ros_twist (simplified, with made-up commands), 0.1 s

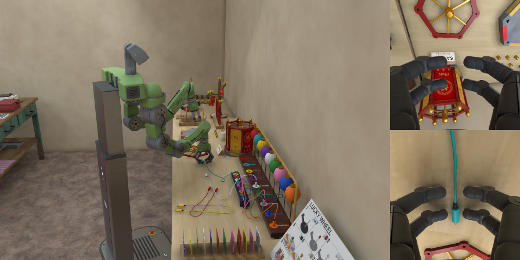R 498 27 3, -1 0 -100, -98 17 1, 21, tips 19 -18 131, 18 19 131, -18 19 131, -18 -19 131. L 562 248 233, 29 3 -96, 33 94 13, 21, tips 19 18 131, 18 -18 131, -18 -19 131, -18 19 131. Base. Camera -488 -1856 1019, 41 84 -34, 90 -44 0

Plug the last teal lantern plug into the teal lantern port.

right_twist: {linear: {x: -0.002, y: 0.000, z: -0.020}, angular: {x: 0.00, y: 0.00, z: 0.00}}
right_gripper: {position: 0.021}
right_thumb: {thumb_x: 0.000, thumb_y: 0.000, thumb_z: 0.000}
right_index: {index_x: 0.000, index_y: 0.000, index_z: 0.000}
right_middle: {middle_x: 0.000, middle_y: 0.000, middle_z: 0.000}
right_ring: {ring_x: 0.000, ring_y: 0.000, ring_z: 0.000}
left_twist: {linear: {x: 0.000, y: 0.000, z: 0.000}, angular: {x: 0.00, y: 0.00, z: 0.00}}
left_gripper: {position: 0.021}
left_thumb: {thumb_x: 0.000, thumb_y: 0.000, thumb_z: 0.000}
left_index: {index_x: 0.000, index_y: 0.000, index_z: 0.000}
left_middle: {middle_x: 0.000, middle_y: 0.000, middle_z: 0.000}
left_ring: {ring_x: 0.000, ring_y: 0.000, ring_z: 0.000}
cmd_vel: {linear: {x: 0.000, y: 0.000}, angular: {z: 0.00}}
